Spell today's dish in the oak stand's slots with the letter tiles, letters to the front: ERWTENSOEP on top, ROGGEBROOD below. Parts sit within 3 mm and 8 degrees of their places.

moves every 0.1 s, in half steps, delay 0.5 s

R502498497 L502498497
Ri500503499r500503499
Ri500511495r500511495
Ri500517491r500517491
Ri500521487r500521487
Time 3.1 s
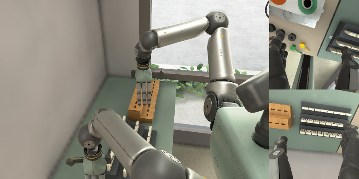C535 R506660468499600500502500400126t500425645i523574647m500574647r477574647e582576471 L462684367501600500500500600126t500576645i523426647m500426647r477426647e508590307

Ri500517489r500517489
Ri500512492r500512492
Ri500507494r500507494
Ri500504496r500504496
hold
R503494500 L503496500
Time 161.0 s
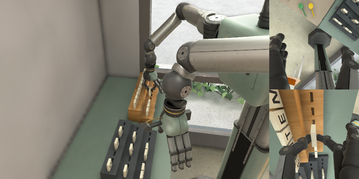C535 R520716552500600499598499480006t500487644i523578645m500511646r477580644e570593575 L524637366500600501470500595126t500576645i523426647m500426647r477426647e582538324

hold
R502506496500500503500
R504514495501500504500
R505516496
R503514498
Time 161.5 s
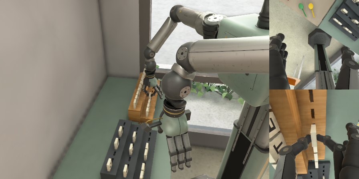C535 R520725552500600500598500480006t500487644i523578645m500511646r477580644e563595573 L524637366500600501470500595126t500576645i523426647m500426647r477426647e582538324

R503512500
R502512499
R502510496
R503508498
hold
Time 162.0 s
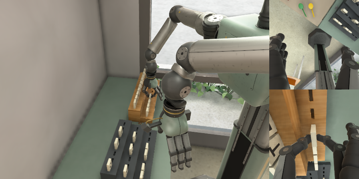C535 R520728552498600500598502480006t500487644i523578645m500511646r477580644e562595573 L524637366501600501470500595126t500576645i523426647m500426647r477426647e582538324

hold
R502498499
hold
Rt500510496m500485494
Rt500503499m500495498
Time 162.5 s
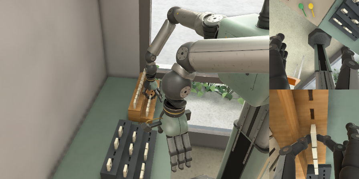C535 R520732552498600500598502480006t500487644i523578645m500511646r477580644e559597572 L524637366501600501470500595126t500576645i523426647m500426647r477426647e582538324

Rt500499500m500501500
hold
Rt500499500
Rt500499500m500500499
Rt500498500m500501500
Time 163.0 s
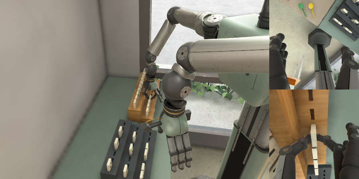C535 R520732552498600500598502480007t500487644i523578645m500511646r477580644e558597572 L524637366500600501470500595126t500576645i523426647m500426647r477426647e582538324

Rm500501500
hold
hold
hold
hold
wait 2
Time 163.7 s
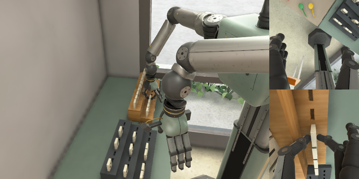C535 R520732552498600500598502480012t500484644i523578645m500514646r477580644e558597572 L524637366501600501470500595126t500576645i523426647m500426647r477426647e582538324

R503494500t500499500m500501500
R504482499t500498500m500502500
R503468498i500509495m500503500r500508495
R501448494t500498500i500514492m500503500r500513492
R500434487t500498501i500514492m500503501r500517489
R499438468i500513491r500513491
R493452445i500512491r500510492
R490472420t500499500m500501500r500506495
R488490401i500506495
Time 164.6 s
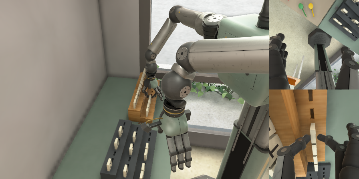C535 R521727552498600500598502480016t500482644i523582644m500516646r477583643e561596573 L524637366501600501470500595126t500576645i523426647m500426647r477426647e582538324

R485502391i500503497r500502498
R488508391r500501499
R491508394
R491508392
R489508393
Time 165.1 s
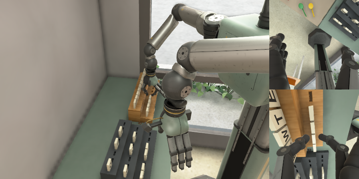C535 R519715538498600500598502480020t500480645i523600631m500518647r477601631e565593574 L524637366500600501470500595126t500576645i523426647m500426647r477426647e582538324

R488508394
R488508394
R488508391
R488508394
R489508396e437524407
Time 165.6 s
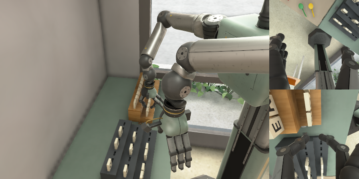C535 R515717511499600500598501480021t500480645i523602629m500518647r477602629e543600563 L524637366501600501470500595126t500576645i523426647m500426647r477426647e582538324

R490508394e444522402
R488508394e453524401
R488508391e460524397
R489510396
R488510394
